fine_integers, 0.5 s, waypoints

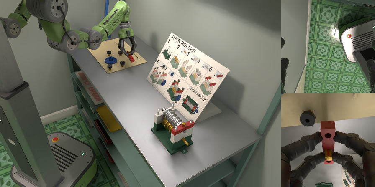R 532 -279 100, -22 -29 -93, 79 -61 0, 13, tips 19 -14 145, 18 15 145, -18 11 146, -18 -11 145. L 418 257 162, 0 0 -100, -38 -92 0, 126, tips 18 74 147, 18 -74 147, -18 -74 147, -18 74 147. Base. Camera -535 -936 809, 68 36 -63, 48 -88 2
53239,-27869,10007,26369,12946,-4861,1284,1889,-1396,14501,1842,1488,14519,-1842,1145,14554,-1842,-1072,14541,41752,25734,16160,30798,-6122,-35,12610,1841,7399,14658,1842,-7407,14654,-1842,-7408,14654,-1842,7406,14655,0,0,0

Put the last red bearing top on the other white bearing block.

42020,-43428,10035,23053,17371,-4306,0,1863,1776,12541,1842,-2999,11301,-1842,-3188,11139,-1842,3367,11060,41818,25717,16135,30819,-6126,-27,12610,1841,7399,14658,1842,-7408,14654,-1842,-7408,14654,-1842,7406,14654,-19,-7,0
